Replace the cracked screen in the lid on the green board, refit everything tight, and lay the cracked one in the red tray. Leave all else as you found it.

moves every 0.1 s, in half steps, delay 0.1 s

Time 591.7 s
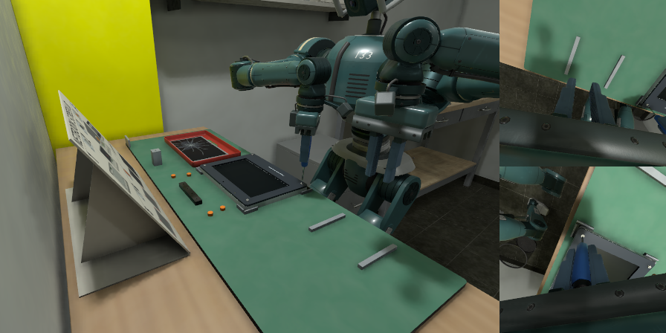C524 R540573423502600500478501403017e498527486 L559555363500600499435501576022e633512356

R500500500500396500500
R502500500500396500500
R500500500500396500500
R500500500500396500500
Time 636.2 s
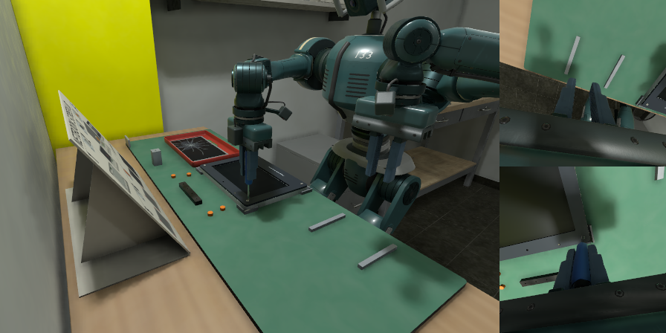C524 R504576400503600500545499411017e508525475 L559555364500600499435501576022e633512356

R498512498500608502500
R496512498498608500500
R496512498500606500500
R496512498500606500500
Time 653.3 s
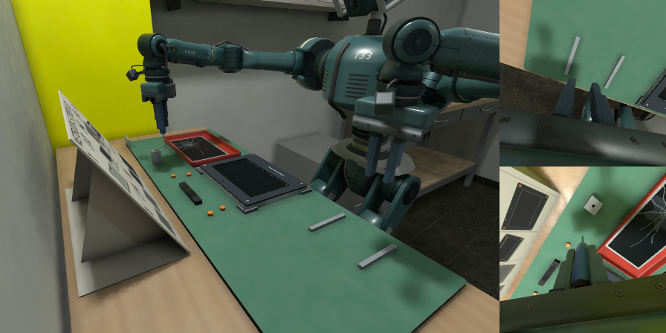C524 R438564455502600500512500599017e485517512 L558555363500600499435501576022e633512356

R457502537502478500500
R469502525500484502500
R482502515
hold
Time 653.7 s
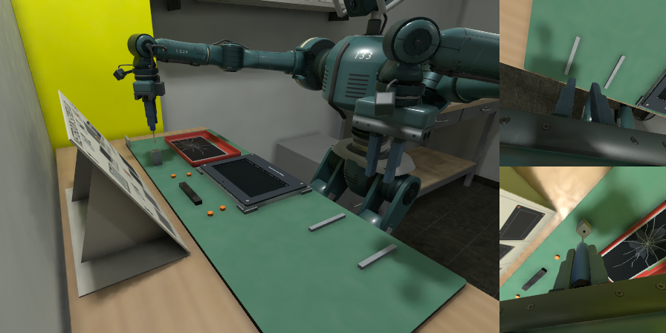C524 R430564463502600500497500600017e486516511 L558555363500600499435501576022e633512356

hold
hold
hold
R502516500
R502530502
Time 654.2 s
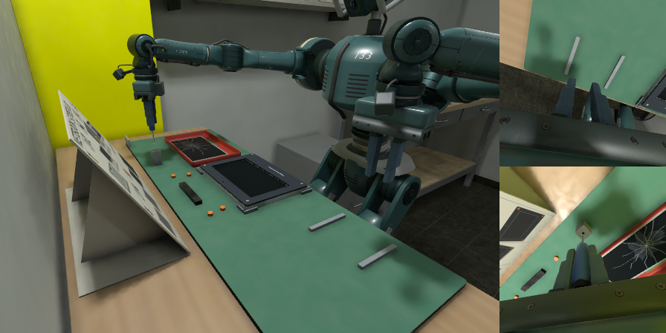C524 R430565463502600500496500600017e486517512 L559555363500600499435501576022e633512356

R500530502500498498500
R500522502
R502512500500500500500
hold
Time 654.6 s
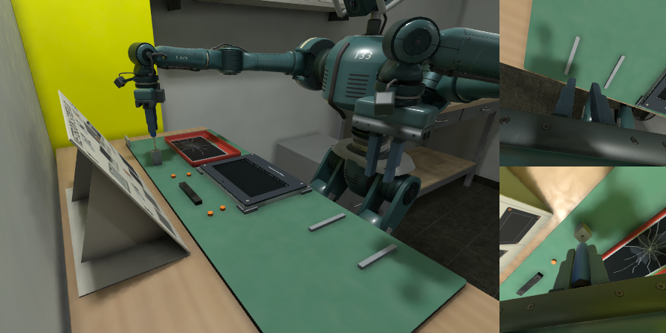C524 R430570463503600500496500600017e485519512 L558555363500600499435501576022e633512356

hold
hold
R500516498
R500532498
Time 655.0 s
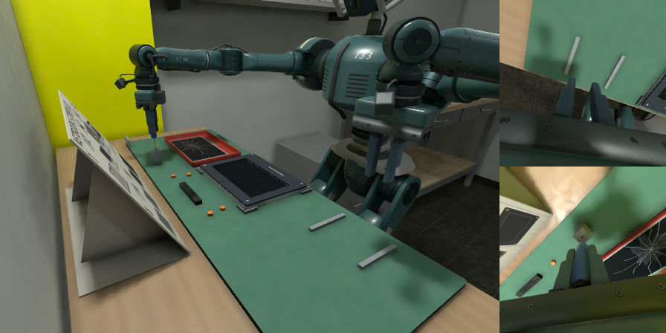C524 R430571463503600500496500600017e485520513 L559555363500600499435501576022e633512356

R500540500
R500536500
R500528500
R500518500
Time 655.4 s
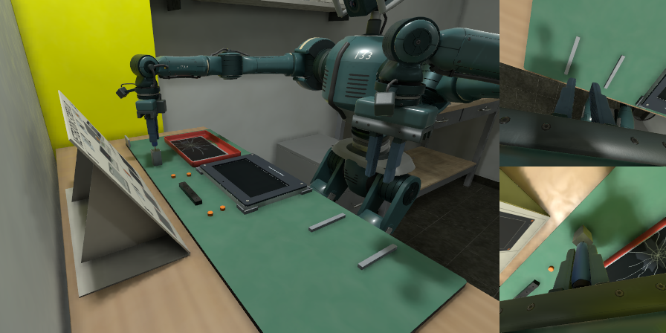C524 R430578463503600500496500600017e485523513 L558555363500600499435501576022e633512356

R500508500
hold
hold
R500500500500500500532
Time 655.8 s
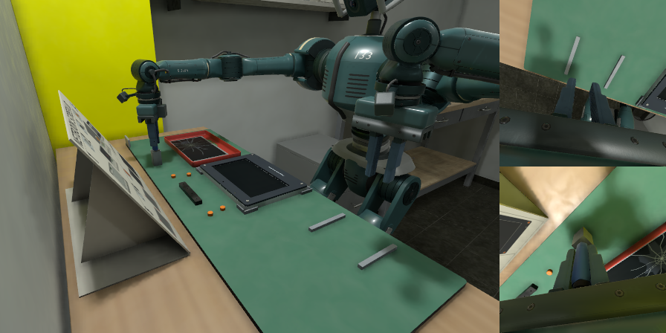C524 R430581463503600500496500600017e485524513 L558555363500600499435501576022e633512356

hold
R498500500
hold
hold
